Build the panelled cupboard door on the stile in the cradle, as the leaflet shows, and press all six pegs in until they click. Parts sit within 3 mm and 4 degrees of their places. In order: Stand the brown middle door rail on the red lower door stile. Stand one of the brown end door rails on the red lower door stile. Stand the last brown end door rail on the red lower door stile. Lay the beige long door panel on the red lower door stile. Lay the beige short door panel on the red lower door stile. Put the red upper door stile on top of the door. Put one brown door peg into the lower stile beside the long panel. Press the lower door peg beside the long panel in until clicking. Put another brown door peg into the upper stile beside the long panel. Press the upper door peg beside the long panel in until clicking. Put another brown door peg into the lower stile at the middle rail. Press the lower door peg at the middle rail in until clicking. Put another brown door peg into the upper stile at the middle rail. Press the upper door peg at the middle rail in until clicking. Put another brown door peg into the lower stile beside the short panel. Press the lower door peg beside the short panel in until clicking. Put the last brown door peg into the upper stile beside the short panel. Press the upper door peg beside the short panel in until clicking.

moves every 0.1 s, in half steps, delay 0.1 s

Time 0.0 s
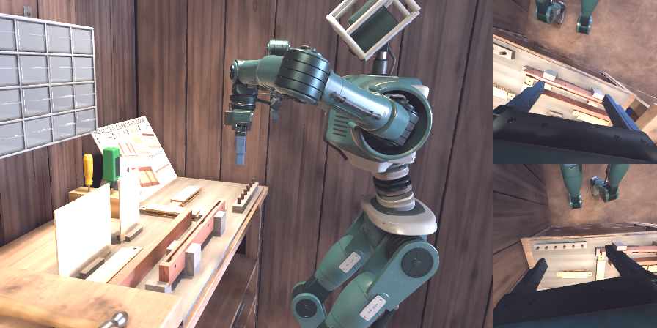C514 R530541585499600500498500400110e541520652 L505560507500600500497500400110e531502437

hold
B500502498
B501508493
B503516486
B504523479
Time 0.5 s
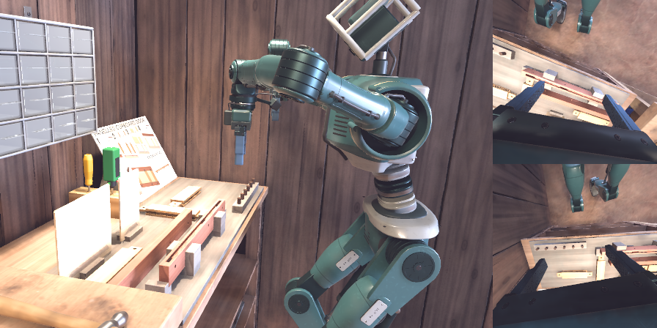C514 R531541584499600499496499400110e541520651 L504560506500600499496499400110e530502436

B505528475
B505531472
B505532471
B505531471
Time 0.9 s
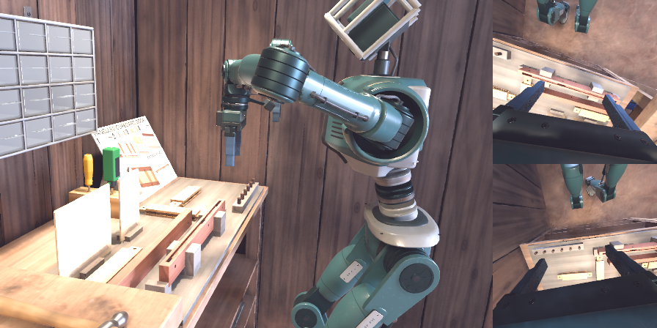C514 R532541577499600500489500401110e547520644 L500560502500600500488500401110e521502430

B505528474
B504523479
B503516485
B501508492
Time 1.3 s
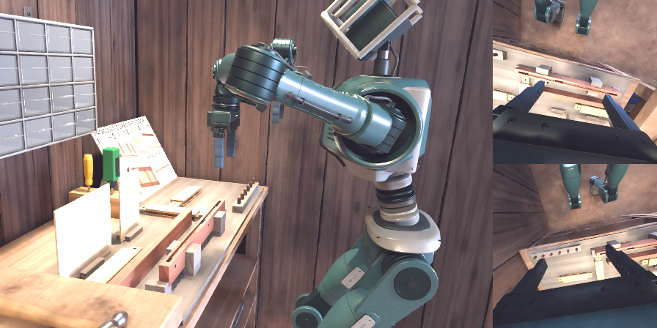C514 R532541571499600500481500402110e553520636 L495560498500600500481500402110e510502425

hold
hold
hold
hold
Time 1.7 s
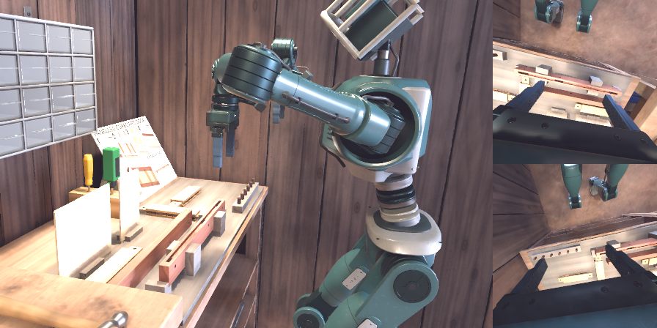C514 R533541571499600500481500402110e554520634 L495560498500600500480500402110e508502424

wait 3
L501500502502500499500
L504500505503498497500
L509500511506496492500
L516500515511494488500
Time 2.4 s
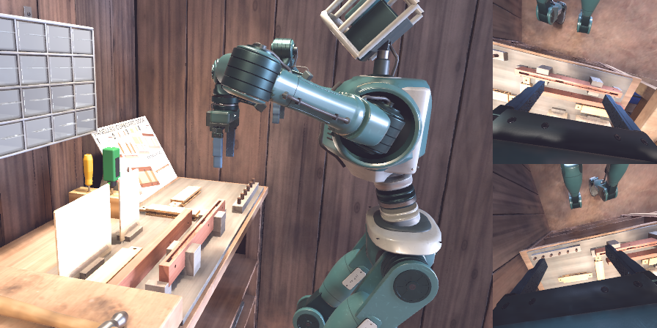C514 R532541571499600500481500402110e554520634 L495560498501600501481501402110e508503424

L520498520515492484500e502504493
L524496525517492480500e502504493
L526492530522488476500e502508493
L528486539526486472500e501514489
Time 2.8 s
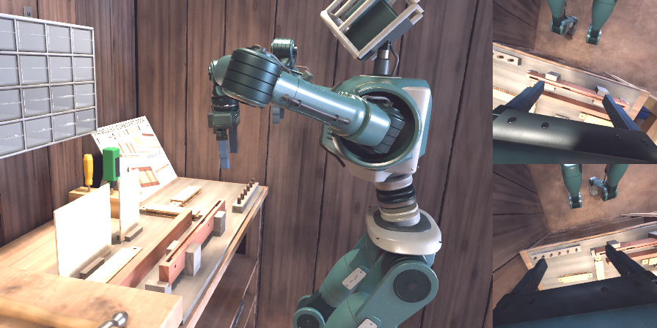C514 R533541571499600500481500402110e554520634 L499559503512599511487513402110e508504423

L529478543528482468500e501514489
L527470548531478466500e502514487
L523462549534476463500e504518483
L517450551537472458500e504520483
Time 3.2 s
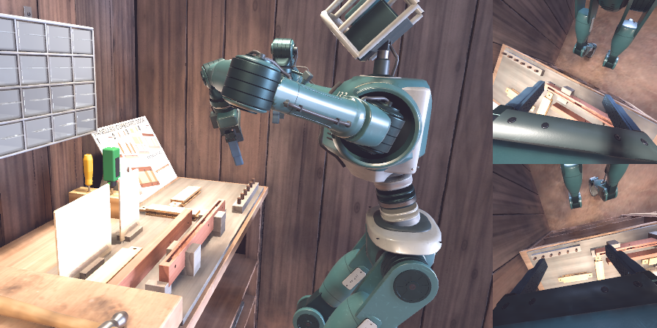C514 R533541571499600500481500402110e554521634 L505555512530589534506534406110e509507421

L507438554539468453500e504520483
L493426553539464451500e504522483
L479418547541460449500e506524482
L460410539541456447500e507522481
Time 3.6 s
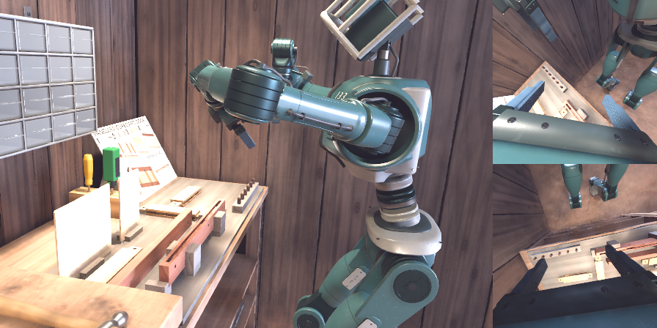C514 R533541571499600500481500402110e554521634 L507542523544562565541551424110e509511418

L441406529540454442500e507524481
L419406519542450438500e509526479
L400410503541448437500e512524477
L381418486538446434500e512522480
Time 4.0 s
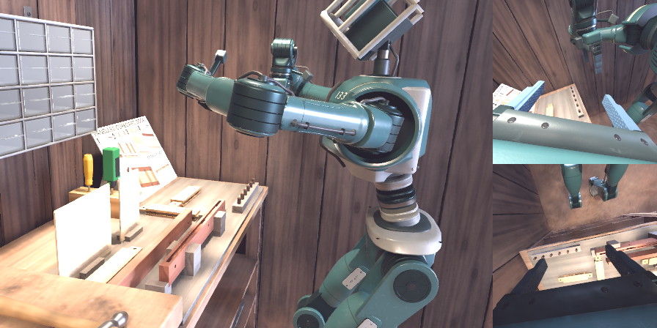C514 R532541571499600500481500402110e554520634 L494522530534521592582542461110e511515414

L365432468537444429500e512528480
L352450447537444426500e515526477
L344472431535442423500e514520480
L334492426530440424500e508518488
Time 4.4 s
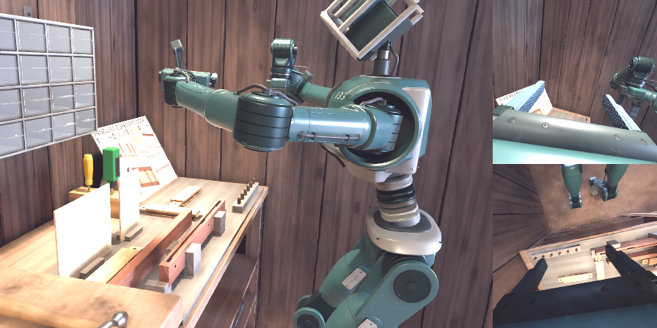C514 R533541571499600500481500402110e554521634 L466508524494486599600497506110e514520409

L336506440519438436500e492508509
L351512461507440449500
L371518475498446454500
L391522477494450456500e469482544
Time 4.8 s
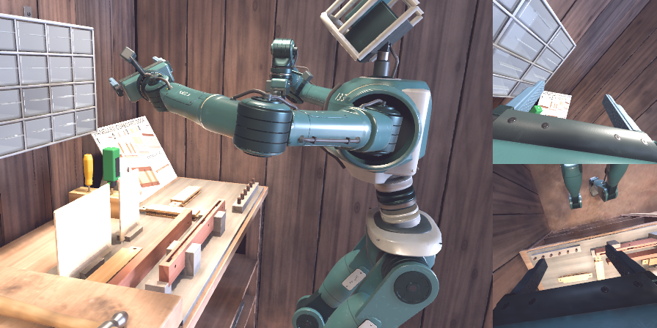C514 R533541571499600500481500402110e554521634 L432508511445486582576450543110e513522410

L410534474491452455500e471486546
L428544474491456452500e475492542
L445546476491458452500e475486548
L463548479488462452500e478484548
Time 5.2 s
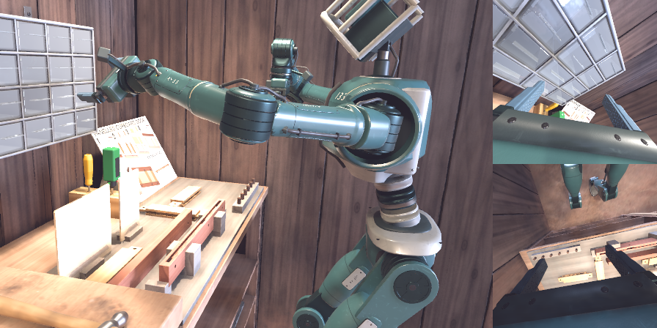C514 R532541571499600500481500402110e554521634 L412515505420514558536434566110e507518419

L482552479488466452500e481484545
L498556476491470450500e484482540
L509570464499468440500e487490534
L520584449511462430500e493498522
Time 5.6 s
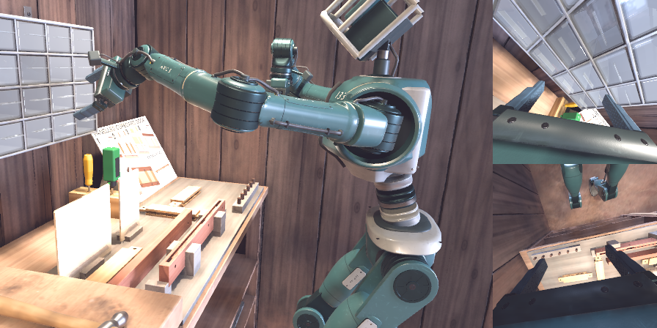C514 R532540571499600500481500402110e554520634 L407527500419547534493434574110e503515428

L533590443523460425500e495504510
L546582445526460425500e500510500
L553570457523464431500e500506503
L555554469522470437500
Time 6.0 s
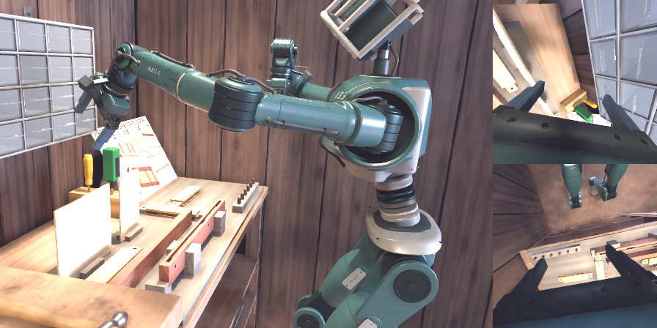C514 R532540571499600500481500402110e554520634 L414544488446581524439443555110e502516431

L556540476520474443500
L555528482518478448500
L552520487515482453500e498502501
L546512492515486459500e500500500
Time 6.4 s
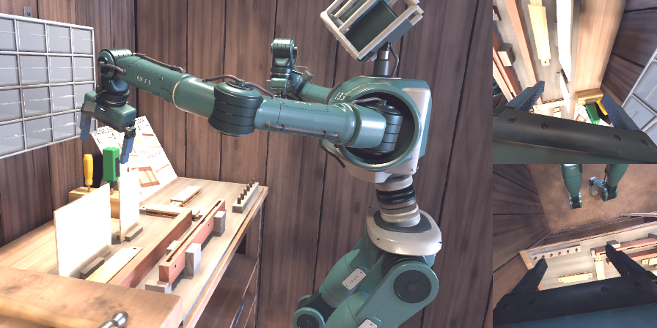C514 R533540571499600500481500402110e554521634 L426554483479593529411469532110e502518431

L539506493511490464500
L532502494509492471500
L526500496507494478500
L519498497506496482500
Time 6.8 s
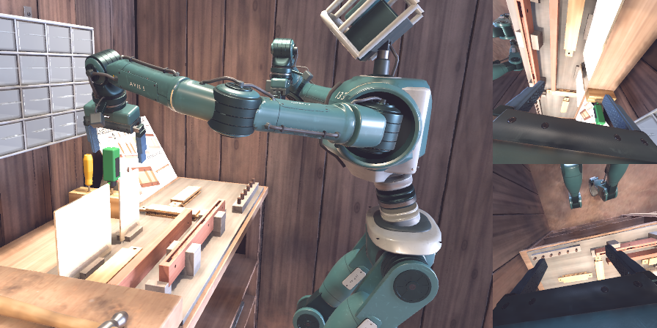C514 R532541571499600500481500402110e554520634 L435555482501593537403492522110e501519431

L513498500504498489500
L506500500
L503500500502500499500
hold
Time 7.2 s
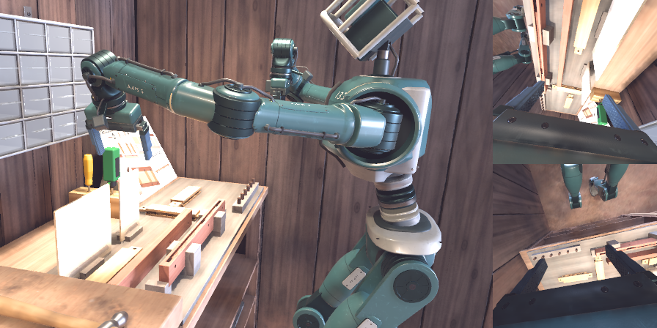C514 R532541571499600500481500402110e554520634 L438555481508591540402500520110e501519431

hold
hold
R500500497
R500502494496502498500
R501504486492502497500
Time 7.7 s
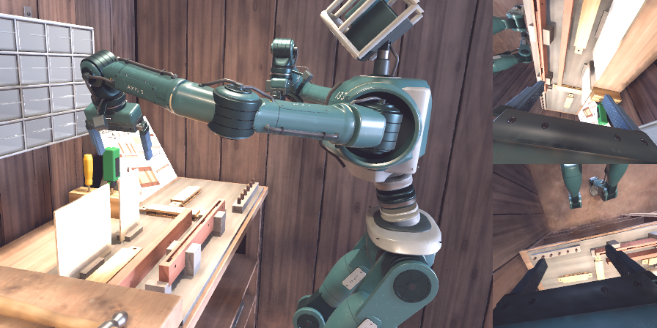C514 R533541570499600500481499402110e554520634 L438555481508591541402500520110e501519431

R503504479486504493500
R504504471484506490500e499502498
R503504463480508488500e501502502
R504504455474512485500e499506498
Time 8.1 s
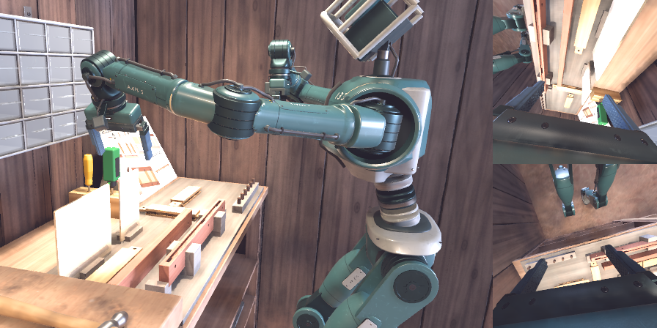C514 R533542565505599489477491403110e554522634 L438555481508591541402500520110e501519431

R504502449469514482500e500512500 L500500500
R505498444466516479500e499512498
R502492438464520476500e499512498
R500484432461524473500e498518501
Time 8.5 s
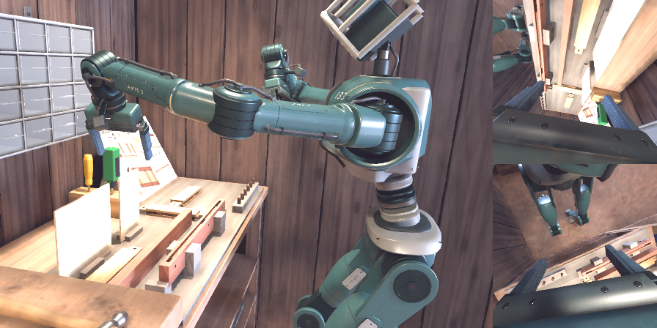C514 R534541554517592466464473411110e553524634 L438555481508591541402500520110e501519431

R494478431457528468500e498520501
R487470429456532464500e500516503
R477462430454536458500e501520502
R466452435451540455500e502520499
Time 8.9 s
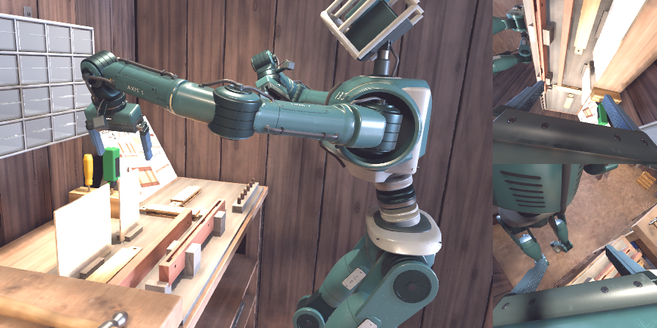C514 R532536538526571435438461432110e553527634 L438555481508591541402500520110e501519431

R451448442451544452500e504522502
R434446451452548446500e504524502
R414446463451550442500e503530500
R397450478450552438500e502526499
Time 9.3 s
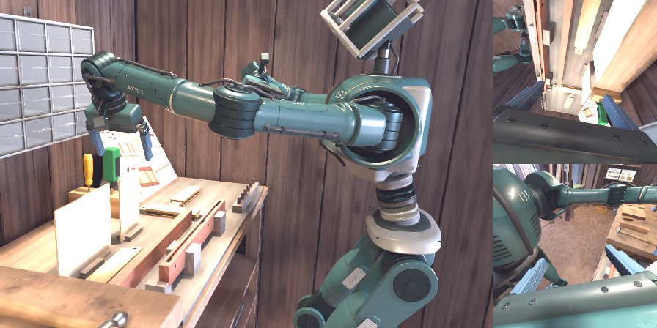C514 R520524527520533408408474471110e553531634 L438555481508591541402500520110e501519431

R380462495451556434500e502524499
R363478514453560430500e506530500
R348492535450562429500e503528497
R334492555451564436500e499520496
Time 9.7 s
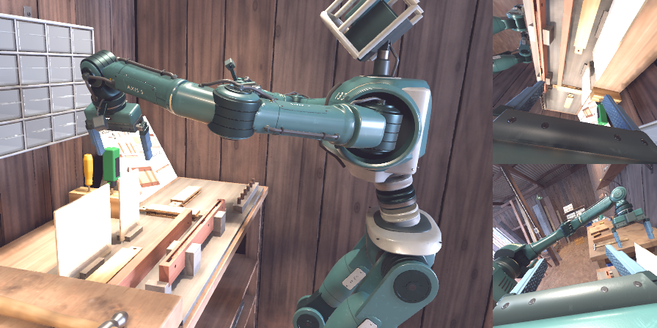C514 R493517527486495401403521513110e553537633 L438555481508591541402500520110e501519431

R321480576454568450500e485506489
R319472593459570461500e476494484
R328482607467570465500e469486479
R342502614473568462500e472486479
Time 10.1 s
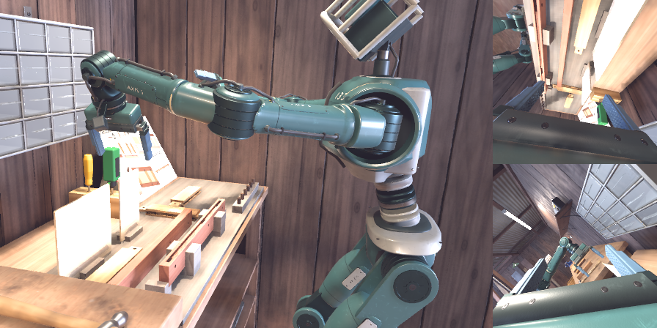C514 R456513544437480425432561541110e550539631 L438555481508591541402500520110e501520431

R361526618478566456500e469486476
R384548614484560450500e473486478
R409564603487552445500e471484475
R435570590490544442500e474484475
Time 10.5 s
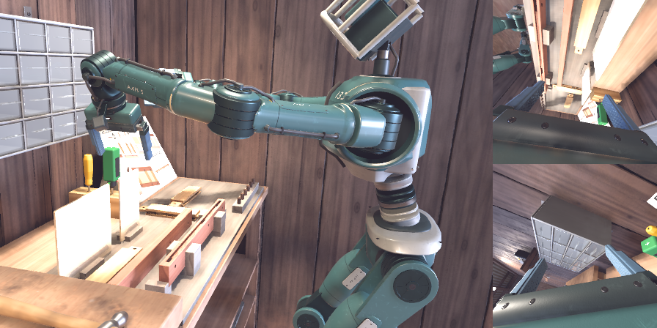C514 R428520568407499463479584550110e544535626 L438555481508591541402500520110e501519431

R457566570495534444500e472480474
R476560549496524446500e471474472
R492552531494516447500e474472472
R507544515493506448500
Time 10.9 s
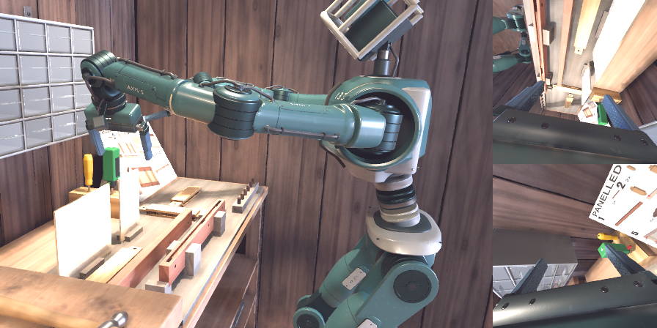C514 R419534581408537484526585546110e538531621 L438555481508591541402500520110e501519431

R518536500491500450500
R529532491488496449500e481470474 Le498500501
R539536496482502447500e487472479
R550542513473514444500e491476487
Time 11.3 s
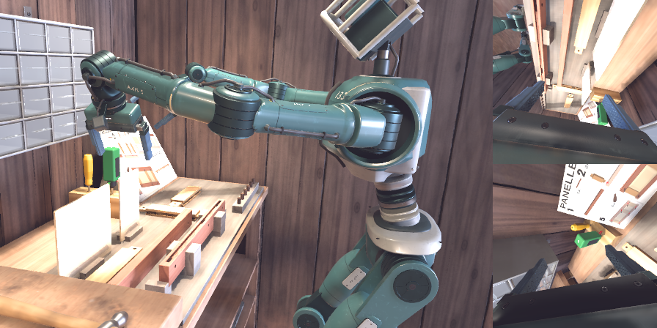C514 R424542581428567479556573539110e534525615 L438555481508591541402500520110e501519431

R556544526468526441500e492486488
R558540532466534442500e496490493
R557530527470534447500e495488494
R556520523476532450500e496488493
